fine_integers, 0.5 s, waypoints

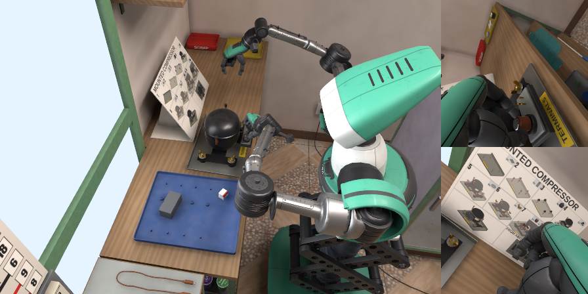R 486 -477 1039, -1 0 -100, 100 0 -1, 30, tips 15 16 125, 15 78 125, 6 44 74, -10 40 66, -21 39 59. L 395 -242 907, 48 -8 -87, 6 100 -5, 8, tips 15 -31 124, 15 -63 125, 6 -45 63, -10 -43 56, -22 -41 51. Base. Camera 374 719 1848, 9 -68 -73, -99 -14 0
48577,-47694,103879,-22141,-22169,61,3034,1538,1565,12457,1499,7835,12521,593,4363,7401,-958,4029,6563,-2137,3924,5944,39456,-24222,90714,581,26326,-923,800,1494,-3086,12440,1526,-6284,12500,622,-4488,6262,-973,-4327,5572,-2195,-4140,5120,0,0,0

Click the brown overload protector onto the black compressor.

48606,-47712,103853,-22138,-22168,62,3064,1491,1522,12489,1458,7849,12536,591,4364,7410,-961,4043,6564,-2087,3903,5914,39668,-24492,90274,578,26325,-919,0,1535,-3883,12250,1637,-5582,12287,619,-4492,6256,-985,-4264,5574,-2140,-4063,5138,-14,8,2
